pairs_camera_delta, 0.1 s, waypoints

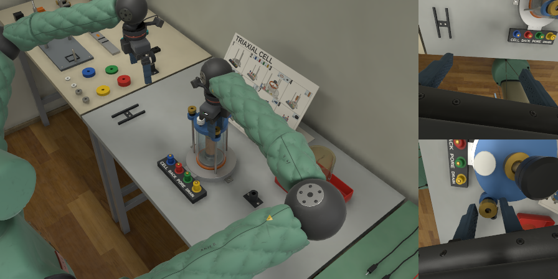R 21 -30 1339, 0 71 70, 54 -60 60, 37. L -213 -218 1366, 1 71 71, 47 62 -63, 110. Base. Camera 1151, -1 -71 -71

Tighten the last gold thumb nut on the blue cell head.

R: position x=+0 y=+1 z=+0 rotation rx=-0.2 ry=-19.2 rz=-19.2 | L: position x=-1 y=+0 z=-1 rotation rx=+0.2 ry=+0.0 rz=+0.0 | base forward=+0 left=+0 turn_left=+0.0
